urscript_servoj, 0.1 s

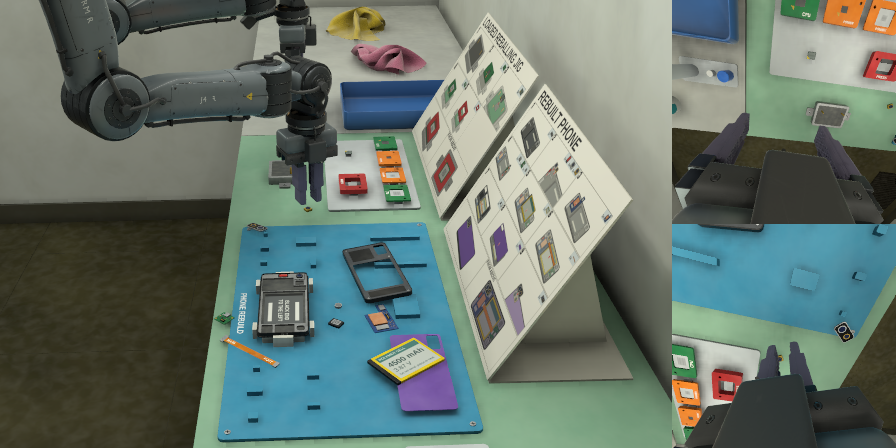R joints 2 -2 -40 84 -1 -87 107, 350 15 47, 0 0 -100, -92 -40 0, 18. L joints -15 -3 14 117 11 -101 -28, 330 335 146, 2 -2 -100, -4 -100 2, 94. Torso joints 609. Base. Camera 358 -1350 706, 3 88 -47, 100 -3 -1
servoj([0.0397, -0.0295, -0.6997, 1.4575, -0.0189, -1.5102, 1.8758]) # right
rq_move(205) # right
servoj([-0.2630, -0.0548, 0.2474, 2.0443, 0.1944, -1.7615, -0.4835]) # left
rq_move(0) # left
set_torso([0.609])
set_base([0.000, 0.000, 0.0000])

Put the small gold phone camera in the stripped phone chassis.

servoj([0.0781, -0.0645, -0.7457, 1.3779, -0.0303, -1.4738, 1.8562]) # right
servoj([-0.2635, -0.0562, 0.2475, 2.0445, 0.1945, -1.7616, -0.4841]) # left
